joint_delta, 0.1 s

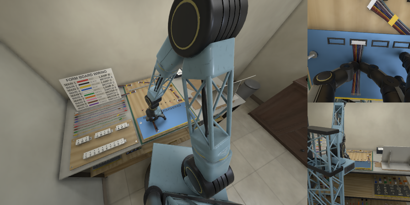R joints -30 27 7 136 -9 18 106, 407 263 45, -2 0 -100, 49 -87 -1, 0, tips 0 -11 176, 30 96 175, 0 9 178, -30 97 175. Torso joints 487. Base. Head 7 54. Camera 13 212 827, 59 7 -81, 12 -99 0

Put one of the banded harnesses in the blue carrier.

R500500499499499499500502t500496500i500522487m500504499r500520488 B500500500
